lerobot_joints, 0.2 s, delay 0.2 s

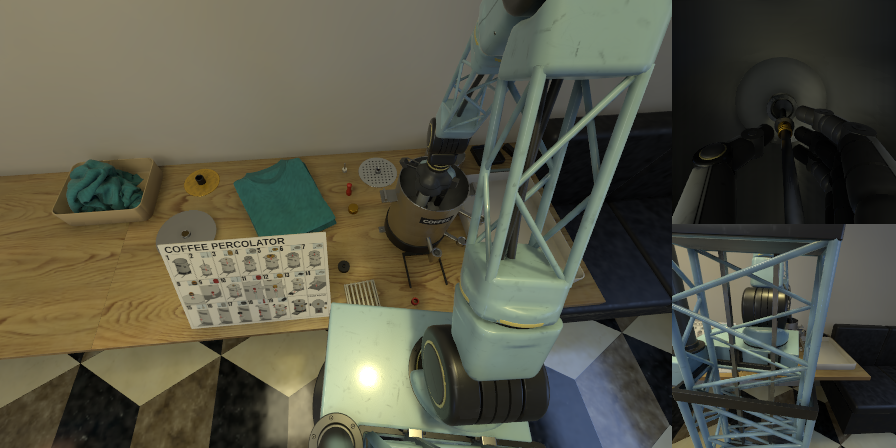R joints -8 29 -10 129 1 21 29, 556 -26 162, 2 -8 -100, 87 -50 6, 26, tips 0 -25 175, 30 23 178, 0 24 179, -30 24 178. Torso joints 571. Base. Camera 7 209 926, 50 4 -86, 8 -100 0
{"j1.pos": -7.8, "j2.pos": 28.9, "j3.pos": -9.6, "j4.pos": 129.3, "j5.pos": 0.6, "j6.pos": 21.0, "j7.pos": 28.8, "grip.pos": 17, "thumb_x.pos": 0.0, "thumb_y.pos": -25.4, "thumb_z.pos": 175.5, "index_x.pos": 30.3, "index_y.pos": 23.2, "index_z.pos": 178.0, "middle_x.pos": 0.0, "middle_y.pos": 24.4, "middle_z.pos": 178.5, "ring_x.pos": -30.3, "ring_y.pos": 23.5, "ring_z.pos": 178.1, "t1.pos": 570.6, "forward.pos": 0.0, "left.pos": 0.0, "turn_left.pos": 0.0}

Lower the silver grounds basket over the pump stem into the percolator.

{"j1.pos": -8.2, "j2.pos": 26.9, "j3.pos": -10.0, "j4.pos": 129.4, "j5.pos": 0.3, "j6.pos": 22.8, "j7.pos": 28.9, "grip.pos": 18, "thumb_x.pos": 0.0, "thumb_y.pos": -26.2, "thumb_z.pos": 175.5, "index_x.pos": 30.3, "index_y.pos": 24.1, "index_z.pos": 178.3, "middle_x.pos": 0.0, "middle_y.pos": 24.5, "middle_z.pos": 178.5, "ring_x.pos": -30.3, "ring_y.pos": 23.6, "ring_z.pos": 178.4, "t1.pos": 570.8, "forward.pos": 0.0, "left.pos": 0.0, "turn_left.pos": 0.0}
